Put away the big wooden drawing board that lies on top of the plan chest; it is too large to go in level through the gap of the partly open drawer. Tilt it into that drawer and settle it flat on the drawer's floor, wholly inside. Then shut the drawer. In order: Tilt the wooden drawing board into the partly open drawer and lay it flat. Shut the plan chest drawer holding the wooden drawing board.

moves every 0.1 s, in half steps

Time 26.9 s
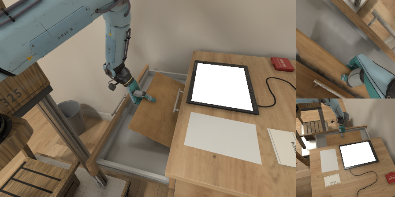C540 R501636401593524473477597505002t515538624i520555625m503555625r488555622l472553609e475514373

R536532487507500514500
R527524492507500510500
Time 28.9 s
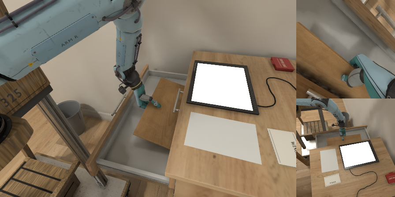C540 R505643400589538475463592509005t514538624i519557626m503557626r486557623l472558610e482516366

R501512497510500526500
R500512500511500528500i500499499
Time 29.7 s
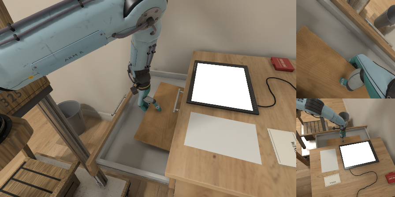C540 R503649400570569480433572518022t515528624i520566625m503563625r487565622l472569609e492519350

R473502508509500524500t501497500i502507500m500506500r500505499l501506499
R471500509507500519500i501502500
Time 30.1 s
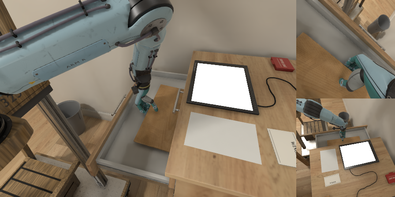C540 R499650402562577482426564520029t515525624i521571625m504568625r487571622l474575608e495522345

R469498508503500505500l499499501
R469496508503500505500i500499500l499497501
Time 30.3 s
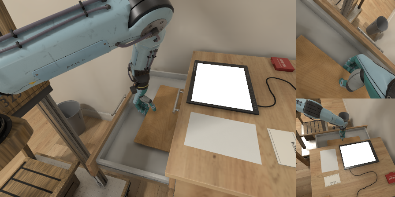C540 R496650402561578483425563521031t515524624i521571625m504570625r487570622l473575609e495522345

R473496508i500499501
R480498505
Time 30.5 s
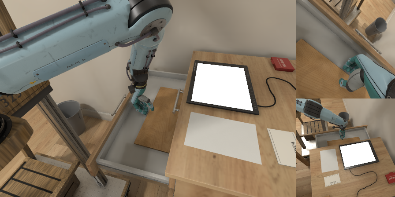C540 R494650403560578483424562521031t515524624i521570625m504570625r488570622l473573609e495522346

hold
hold
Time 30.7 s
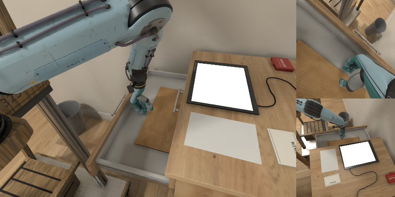C540 R493650403560579483424562521031t515524624i521570626m504570625r488570622l473572610e495522346

R497498499
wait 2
R497488504500502500500i500499499m500499500l500499500
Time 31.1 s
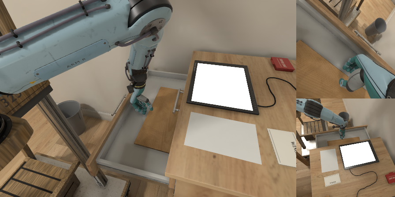C540 R493650403560579483424562521031t515524624i521570626m504570625r488570622l473572610e494522346

R495478509i500497499r500498500
R491458518498506496500m499500500r500497500l500497500
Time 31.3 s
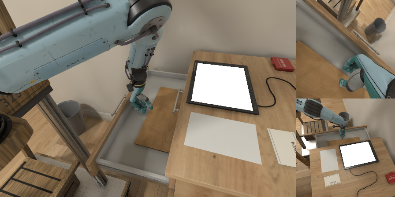C540 R493648404559579483424562522029t515524624i521568625m504569625r488569622l473572610e494521346

R487444528497508495500t500508499i500495500m500499500r500494500l500494500
R479432545498512490500t500500501i501500500m500499500r500499500l500499500
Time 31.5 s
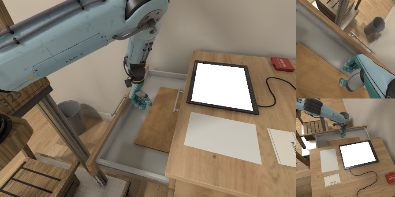C540 R492644407560577481426563523025t515527624i521566625m504569625r488566622l473568610e493519348

R470428563498512490500t500502500i500498500m500495500r500497500l500498500
R459436581497514488500t500502501i500496500r500495500l500496500
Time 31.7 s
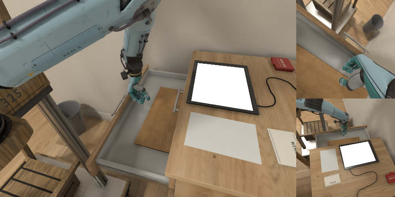C540 R489638412562575478429566525024t515527624i521566625m504567625r488565622l473568610e490515351

R450448595495512489500t500506500i500494500m500494500
R441464605495512489500t500509500i500496500m500495500r500495500l500494500
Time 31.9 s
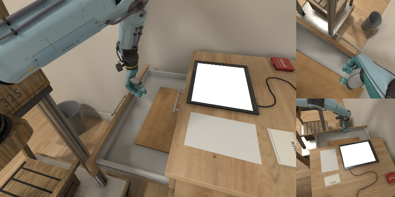C540 R486634420563573475432568527017t515531624i521562625m504563625r488561622l473564610e486513357

R435476610495512489500t500505500i500496500m500495500r500495500l500494500
R430490609497510488500t500504500i500496500m500495500r500495500l500494500
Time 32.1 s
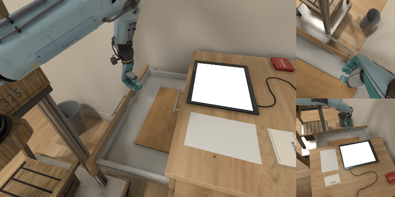C540 R480632429564571471435571528011t515534624i521560625m504560625r487559622l473561610e481514365

R427500603497508488500t500504500i500496500m500495500r500495500l500494500
R427514594497508488500t500504500i500495500m500495500r500494500l500494500
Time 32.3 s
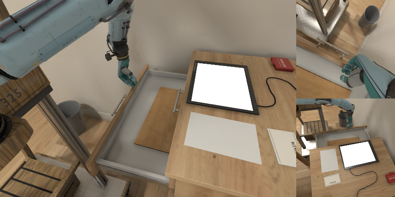C540 R475632437566568469438573529006t515536624i521557625m504557625r487555622l473557610e476517374

R431528584495506489500t500505500i500496500m500495500r500495500l500495499
R443546567495504489500t500504500i500495500m500495500
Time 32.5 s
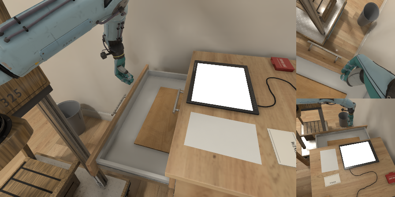C540 R469634444567566466441575529000t516539625i521554625m504554625r487552622l473554609e471521381

R459558548495502489500t499505500i500495500m500495500
R482564526497502488500t500510497i500495498m500497499
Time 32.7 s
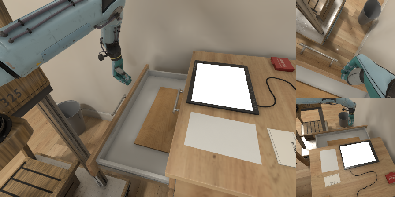C540 R466639448569563465443577528000t515541625i521553626m504551625r488551622l473553609e466526387

R502562510498500490500t502523490i499487495m500494497
R524548495497500493500t503527487i499485493m501493496
